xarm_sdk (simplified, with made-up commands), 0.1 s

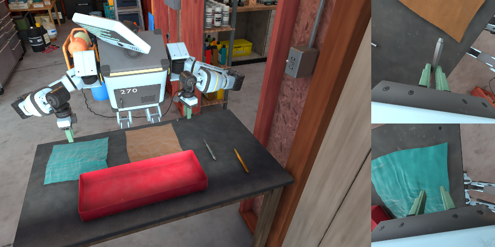R 404 -345 80, 0 -1 -100, -100 -1 0, 36. L 347 230 60, 0 0 -100, -95 -30 0, 14. Base. Camera 1428 -81 782, -79 22 -57, 27 96 0
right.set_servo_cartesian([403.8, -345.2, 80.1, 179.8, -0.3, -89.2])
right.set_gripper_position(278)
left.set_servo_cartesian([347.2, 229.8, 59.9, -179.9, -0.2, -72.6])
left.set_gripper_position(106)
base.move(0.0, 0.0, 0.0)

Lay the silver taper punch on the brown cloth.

right.set_servo_cartesian([404.0, -345.4, 80.0, 179.8, -0.3, -89.2])
left.set_servo_cartesian([375.2, 200.0, 84.8, -179.9, -0.2, -75.3])
left.set_gripper_position(0)
base.move(0.0, 0.2, 0.0)
